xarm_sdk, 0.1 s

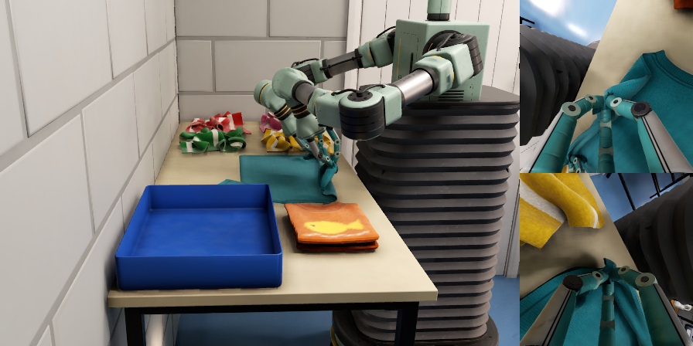R 340 -119 41, -66 -2 -75, -38 87 31, 3, tips 0 -5 146, 9 6 145, -9 8 146. L 349 169 87, -48 -2 -88, 47 84 -28, 2, tips 0 7 147, 7 -7 147, -9 -7 146. Base. Camera 619 1540 506, -6 -95 -31, -100 6 1
right.set_servo_cartesian([339.6, -119.1, 40.6, 157.8, -35.9, -143.2])
right.set_gripper_position(16)
right.move_thumb(0.0, -4.7, 146.0)
right.move_index(9.4, 6.4, 144.9)
right.move_middle(-8.7, 8.1, 145.9)
left.set_servo_cartesian([348.6, 168.8, 87.3, -162.4, -23.1, 143.3])
left.set_gripper_position(15)
left.move_thumb(0.0, 6.5, 146.5)
left.move_index(7.1, -7.1, 147.1)
left.move_middle(-9.1, -6.5, 145.8)
base.move(0.0, 0.0, 0.0)

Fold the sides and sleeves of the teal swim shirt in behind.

right.set_servo_cartesian([343.5, -119.0, 39.7, 156.6, -37.8, -142.5])
right.set_gripper_position(257)
right.move_thumb(0.0, 26.7, 120.5)
right.move_index(-25.2, -13.9, 111.8)
right.move_middle(28.9, -16.5, 108.0)
left.set_servo_cartesian([364.2, 167.3, 76.3, -160.5, -25.6, 142.6])
left.set_gripper_position(278)
left.move_thumb(0.0, -27.0, 120.1)
left.move_index(-30.1, 17.5, 106.9)
left.move_middle(28.0, 16.0, 108.6)
base.move(0.2, 0.0, 0.0)
